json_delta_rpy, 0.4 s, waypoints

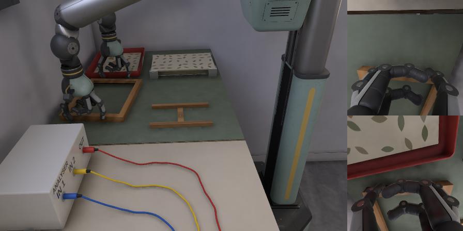R 642 -48 34, -2 5 -100, -100 8 2, 90, tips 0 -55 145, 23 -22 97, 0 53 146, -23 -22 97. L 668 287 35, -3 -4 -100, 100 -4 -3, 90, tips 0 54 145, 23 22 98, 0 -53 147, -23 22 98. Base. Camera 339 1048 497, 5 -85 -52, -100 -4 -4

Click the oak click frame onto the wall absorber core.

{"right": {"position": {"x": 1.6, "y": 15.1, "z": -12.0}, "rotation": {"roll": 2.8, "pitch": -0.6, "yaw": -0.1}, "thumb": {"thumb_x": 0.0, "thumb_y": 0.6, "thumb_z": -0.3}, "index": {"index_x": 0.0, "index_y": -0.1, "index_z": -0.2}, "middle": {"middle_x": 0.0, "middle_y": 0.4, "middle_z": -0.3}, "ring": {"ring_x": 0.0, "ring_y": -0.1, "ring_z": -0.2}}, "left": {"position": {"x": -0.8, "y": -14.8, "z": -12.7}, "rotation": {"roll": -2.4, "pitch": 0.0, "yaw": 0.0}, "thumb": {"thumb_x": 0.0, "thumb_y": -0.1, "thumb_z": 0.1}, "index": {"index_x": 0.0, "index_y": -0.1, "index_z": -0.1}, "middle": {"middle_x": 0.0, "middle_y": -0.1, "middle_z": 0.0}, "ring": {"ring_x": 0.0, "ring_y": -0.1, "ring_z": -0.1}}, "base": {"forward": -0.2, "left": 0.0, "turn_left": 0.0}}
